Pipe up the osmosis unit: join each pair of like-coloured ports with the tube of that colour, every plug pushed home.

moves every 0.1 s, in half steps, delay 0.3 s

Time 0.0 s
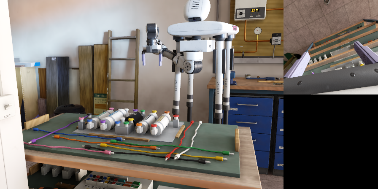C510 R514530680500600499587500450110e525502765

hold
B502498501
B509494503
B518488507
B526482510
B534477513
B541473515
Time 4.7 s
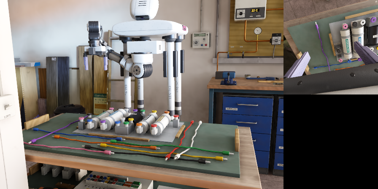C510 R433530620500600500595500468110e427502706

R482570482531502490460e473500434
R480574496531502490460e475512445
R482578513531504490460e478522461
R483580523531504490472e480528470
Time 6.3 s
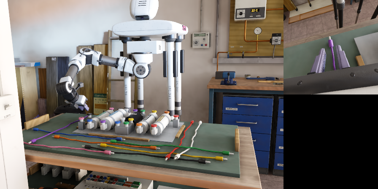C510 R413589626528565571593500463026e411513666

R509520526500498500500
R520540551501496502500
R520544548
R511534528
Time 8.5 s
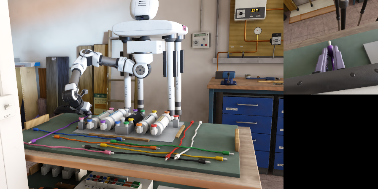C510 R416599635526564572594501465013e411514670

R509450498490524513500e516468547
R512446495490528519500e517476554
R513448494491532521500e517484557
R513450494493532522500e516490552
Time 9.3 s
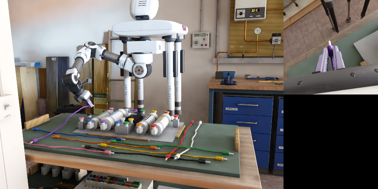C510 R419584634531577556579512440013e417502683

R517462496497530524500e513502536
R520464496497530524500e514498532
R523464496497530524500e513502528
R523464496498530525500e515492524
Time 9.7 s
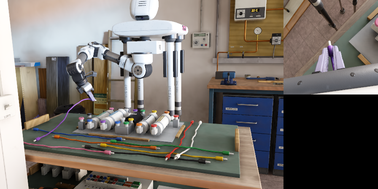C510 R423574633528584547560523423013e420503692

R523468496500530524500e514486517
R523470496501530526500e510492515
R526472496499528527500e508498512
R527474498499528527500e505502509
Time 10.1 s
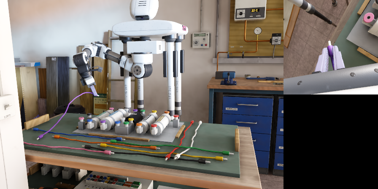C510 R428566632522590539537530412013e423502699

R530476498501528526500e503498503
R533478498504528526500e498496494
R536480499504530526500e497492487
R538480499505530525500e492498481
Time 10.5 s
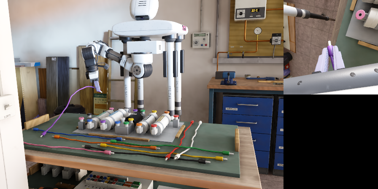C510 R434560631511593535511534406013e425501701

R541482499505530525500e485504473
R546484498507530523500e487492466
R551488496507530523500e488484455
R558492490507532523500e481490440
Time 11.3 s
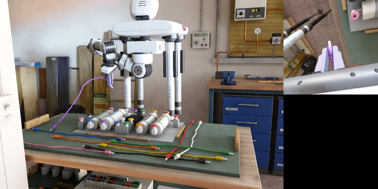C510 R452552630493591541457534416013e421498689

R566534451498526525500e499488364
R564540446498526528500e510490355
R560544441498524528500e525498350
R557548441498522528500e530516351
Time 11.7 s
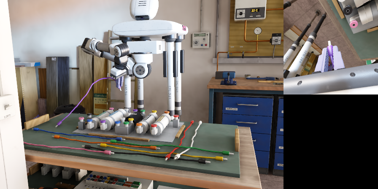C510 R467556623486589544435525428013e416497666

R553548445501522526500e537526361
R545546451504522523500e545520383
R534536466506522519500e544512416
R524524479506518513500
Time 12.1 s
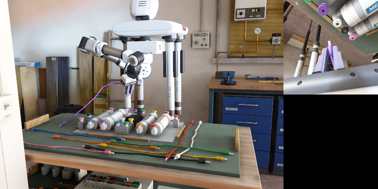C510 R480565611476585547420510441013e421497634

R511512491
R503504497501502502500
hold
hold
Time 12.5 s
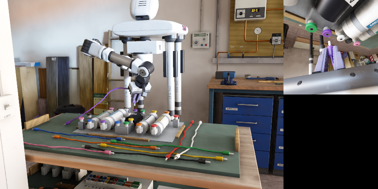C510 R488573603472579555411500455013e429500614

hold
hold
hold
R498508501
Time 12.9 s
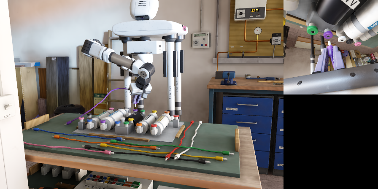C510 R488574603472578555410499456013e430501613

R498518501502500499500
R500518500
R500514500
R500510500
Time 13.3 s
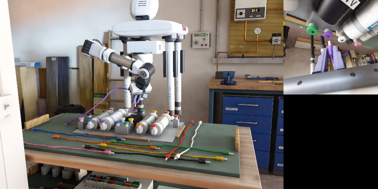C510 R488574603472578555410499456013e430501613

R500510500
R500512500
R500512500
hold
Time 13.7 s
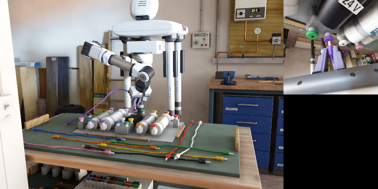C510 R488578603472578556410500456013e429503612

hold
hold
R500512500
R500522500
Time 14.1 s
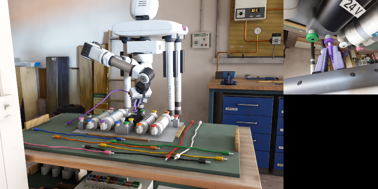C510 R488579603472578556410500456013e429504611

R500524500
R500524500
R499520498
hold
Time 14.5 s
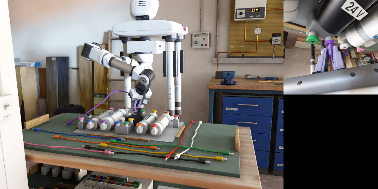C510 R488581603472578557411500455013e429505611

hold
R499504498
R499496498
R499494498
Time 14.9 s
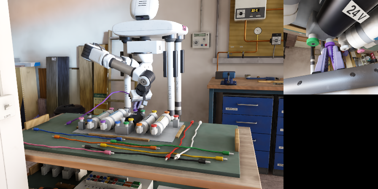C510 R488582603472577557410500456013e430506610

hold
hold
hold
R499498498
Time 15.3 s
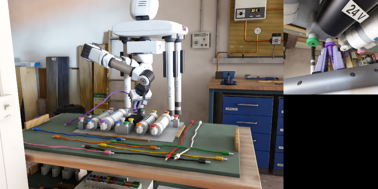C510 R488582603473578556410501456013e429505611

R499500498500500500513
hold
hold
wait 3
R502498499498502501500
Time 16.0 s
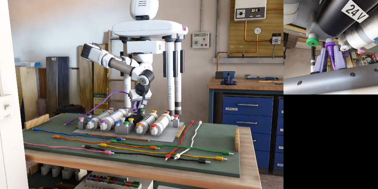C510 R488582603473578556410501456025e429506611

R504486486494510500500
R505476472490518495500
R494476465484524493500
R481482466481528493500
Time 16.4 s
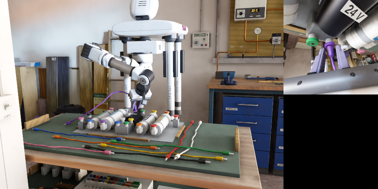C510 R488582602473579556410500457026e429505611

R474490470480532496500e467500557
R469494473479532497500e460526558
R464498476480532498500e461526559
R461498478480532498500
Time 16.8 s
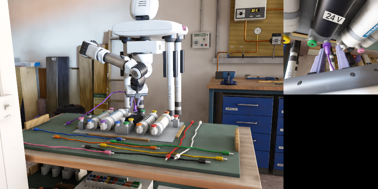C510 R486577595487586549403500475026e426502618

R458500478480532501500
R455500478480530504500
R451500479481530506500
R446502480481532506500e481516558
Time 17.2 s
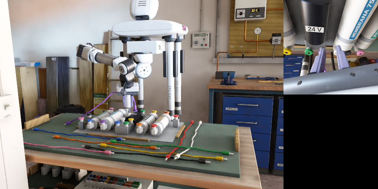C510 R478576590499593537400500499026e418506631

R440502482481532506500e477534559
R436502484481532508500e482524560
R431502487482532510500
R430504489482532510500
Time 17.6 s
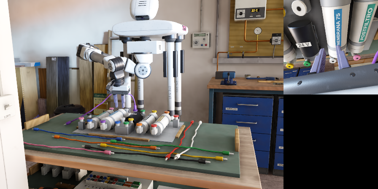C510 R467576585503597523403498522026e414506644

R427504491482530510500
R428504496483530511500
R429504500482530513500
R430504502482530513500
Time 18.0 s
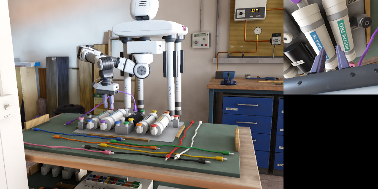C510 R452577583500600510411496545026e412508657

R433504505483532514500
R436506508485532513500
R438508511485530513500
R439506515485530516500
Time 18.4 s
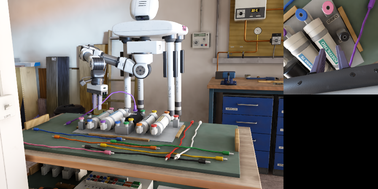C510 R436578583492600498424496565026e412508668

R443506517486530517500
R446508517486530517500
R447510519486532517500
R450510519487532516500
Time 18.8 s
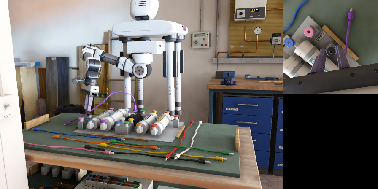C510 R423579586480597489442497581026e414507678

R456512519490530516500
R462512514491528518500
R468514509493524516500
R477512504495518512500
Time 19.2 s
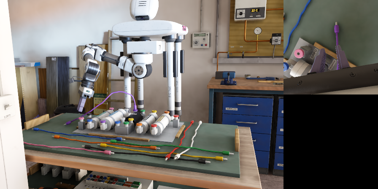C510 R412581589466593487462499593026e416506684

R488508502498510507500
hold
hold
R500500500
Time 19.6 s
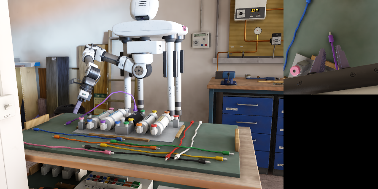C510 R406584591454588489478501597026e415506683

R494506500
R472532495502500499500
R450558490503498495500
R457560492
R476544497500498497500
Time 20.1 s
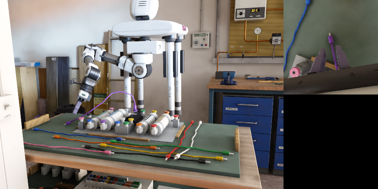C510 R405584591454588489478501598026e415506683

R492524499
R496512498
hold
hold
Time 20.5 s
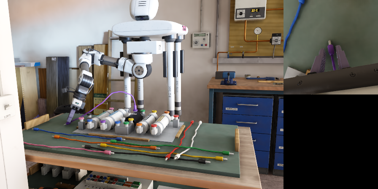C510 R397596590456589490477500597026e413514681

R500500500500500500474
hold
hold
hold
hold
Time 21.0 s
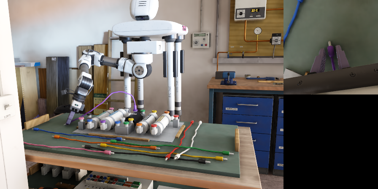C510 R396597590456589490477500597026e412515681

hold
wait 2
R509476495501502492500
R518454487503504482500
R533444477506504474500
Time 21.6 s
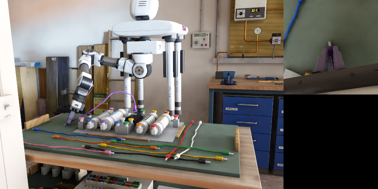C510 R396597590456589490477500597013e412515681

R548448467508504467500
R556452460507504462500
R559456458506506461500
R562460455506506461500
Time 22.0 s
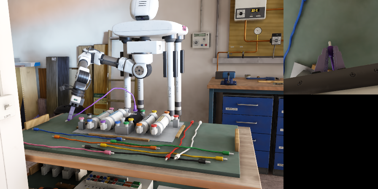C510 R400589587467594493479500598014e413512679

R563464454507504462500
R565468453507504462500
R566472451506506461500
R568478450504506462500e493534446
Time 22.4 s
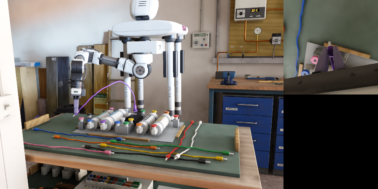C510 R413580578495600498483501599013e411512669

R568484450504506462500
R568492450504506462500
R568496450504506462500
R565500453503506463500
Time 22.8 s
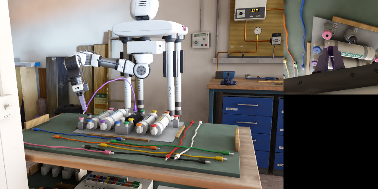C510 R427574568523597502487501599013e410516657

R560506457501506465500
R548514464502506469500
R536516474503504476500
R520512486501502486500
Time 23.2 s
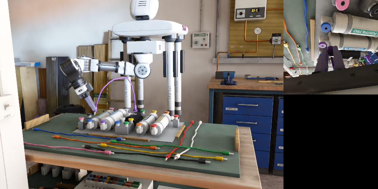C510 R442572557549587504491501600013e410525645

hold
hold
hold
hold
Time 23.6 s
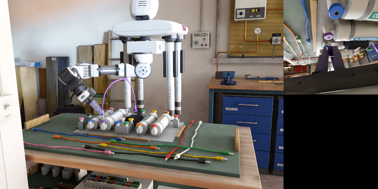C510 R450575551564577504494500600013e410533640

R498508501
R498514501
R498516501
R500514500
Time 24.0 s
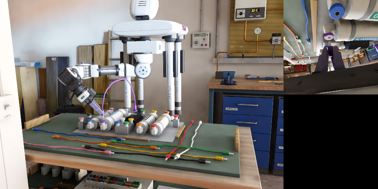C510 R450575551564577503494501600013e410533640

R500512500
R500512500
R500510500
hold
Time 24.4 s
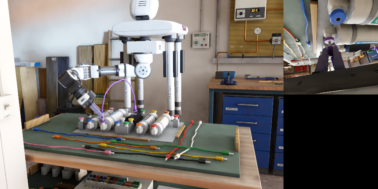C510 R450579551564577503494501600013e410535640

hold
hold
R500510500
R500518500
R500522500
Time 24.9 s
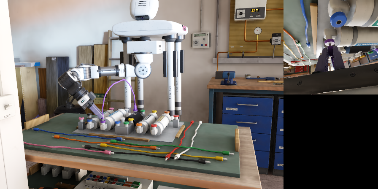C510 R450580552564576503494501600013e410536640

R500522500
R500518500
hold
hold
